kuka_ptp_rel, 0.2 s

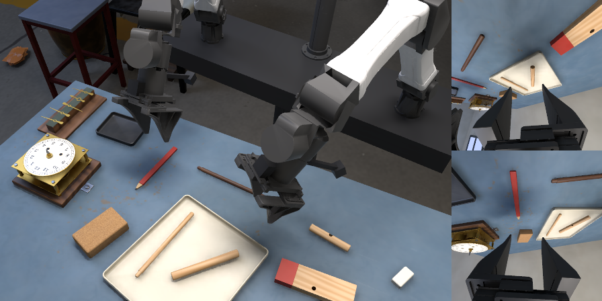R joints 19 23 93 28 94 24, 514 -143 124, 57 11 -81, 7 98 18, 60. L joints 14 35 75 39 77 -18, 553 152 121, 44 -34 -83, 58 81 -2, 60. Camera 974 328 789, -56 -35 -75, -53 85 0

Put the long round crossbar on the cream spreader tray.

END
